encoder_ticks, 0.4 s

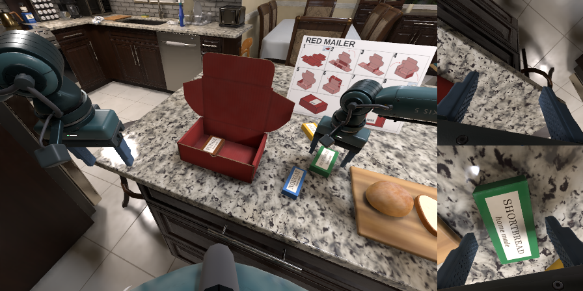R joints 106 54 -118 96 -92 72 -100, 507 -327 953, 14 -10 -99, 62 79 0, 79. L joints 102 62 -86 127 -86 94 -114, 383 230 1065, 18 0 -98, 0 100 0, 71. Torso joints 414. Base. Head 0 42. Camera 113 0 1349, 74 0 -67, 0 -100 0
3257,2666,706,3144,1002,2872,906,79,3210,2753,1065,3497,1067,3115,746,71,414,0,0,2048,2049,2526

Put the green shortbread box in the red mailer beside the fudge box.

3229,2660,701,3130,987,2845,907,79,3210,2753,1065,3497,1067,3115,746,71,414,0,0,2048,2049,2526
